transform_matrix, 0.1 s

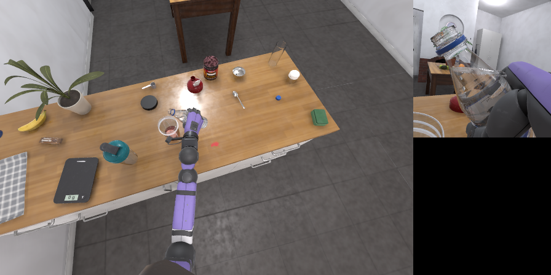R 536 267 149, 47 57 -67, 85 -9 53, 31, tips 15 21 120, 21 70 123, 4 64 122, -13 71 119, -28 80 107. Base. Head 26 69. Camera 250 24 781, 33 16 -93, 44 -90 0
matrix: -0.244 0.846 0.474 0.536 0.816 -0.085 0.572 0.267 0.524 0.527 -0.669 0.149; gripper: 0.031; thumb: 0.015 0.021 0.120; index: 0.021 0.070 0.123; middle: 0.004 0.064 0.122; ring: -0.013 0.071 0.119; little: -0.028 0.080 0.107
base: 0.000 0.000 0.000
head: 0.451 1.200

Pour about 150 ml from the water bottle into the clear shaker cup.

matrix: -0.280 0.805 0.524 0.536 0.860 -0.033 0.509 0.268 0.427 0.593 -0.683 0.155; gripper: 0.016; thumb: 0.017 0.052 0.111; index: 0.020 0.061 0.121; middle: 0.005 0.049 0.116; ring: -0.012 0.063 0.117; little: -0.028 0.077 0.107
head: 0.449 1.200
